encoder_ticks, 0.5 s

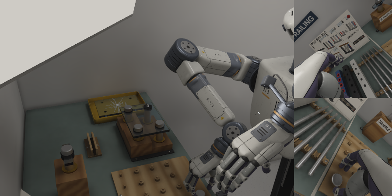R joints 110 -1 -115 117 62 -77 124, 418 81 847, 0 0 -100, 100 2 0, 45, tips 15 17 124, 24 77 125, 6 77 125, -10 40 66, -21 39 60. L joints 106 68 -62 116 87 -101 46, 460 306 1135, 0 0 -100, -100 0 0, 96, tips 15 12 123, 21 -106 124, 4 -106 125, -13 -107 122, -28 -104 102. Torso joints 594. Base. Camera 798 692 1596, -26 -83 -50, -96 30 0
3298,2041,742,3376,2757,1177,3454,45,15,17,124,24,77,125,6,77,125,-10,40,66,-21,39,60,3257,2822,1339,3372,3036,902,2573,96,15,12,123,21,-106,124,4,-106,125,-13,-107,122,-28,-104,102,594,0,0,2048

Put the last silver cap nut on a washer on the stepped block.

3272,2032,719,3370,2730,1179,3468,44,15,20,124,24,74,125,7,74,125,-10,40,66,-21,39,60,3257,2823,1339,3372,3036,902,2573,96,15,12,123,21,-106,124,4,-106,125,-13,-107,122,-28,-104,102,594,0,0,2048
